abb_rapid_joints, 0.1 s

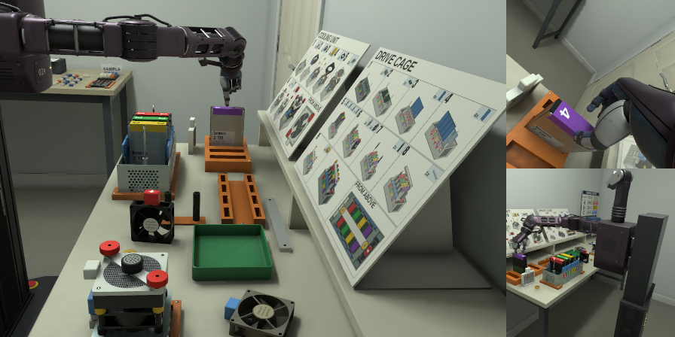R joints 90 4 -93 45 120 -62 -58, 598 92 172, 7 0 -100, 0 100 0, 20, tips 13 16 104, 13 62 105, 5 36 62, -9 34 55, -18 33 50. Torso joints 648. Base. Camera 523 -1162 458, 12 92 -37, 99 -11 6
MoveAbsJ [90.3,3.8,-93.1,44.9,120.3,-62.1,-57.5], vmax, fine, tool0;
g_MoveTo 20.2;
Set_thumb [13.1,16.4,104.1];
Set_index [13.0,62.3,105.3];
Set_middle [5.3,36.1,62.1];
Set_ring [-8.7,34.2,55.4];
Set_little [-18.1,32.7,50.2];
Set_torso [647.9];
Set_base [0.0,0.0,0.0];

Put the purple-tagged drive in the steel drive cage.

MoveAbsJ [88.6,4.2,-93.2,45.7,119.4,-60.7,-57.8], vmax, fine, tool0;
g_MoveTo 18.9;
Set_thumb [13.1,18.3,104.1];
Set_index [13.0,59.8,105.3];
Set_middle [5.3,36.4,61.5];
Set_ring [-8.8,34.3,55.3];
Set_little [-17.5,32.8,50.0];
Set_base [0.0,-0.1,0.0];
